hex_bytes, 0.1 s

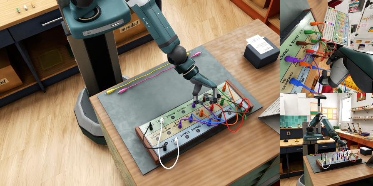R 192 996 635, -1 72 -69, 100 1 0, 12, tips 17 28 107, 17 67 107, 6 43 74. Base. Camera 1147, -6 81 58, 100 7 0

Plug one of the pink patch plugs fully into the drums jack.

88570472A7FC8037D8DF1800800800800800800800800800800800800
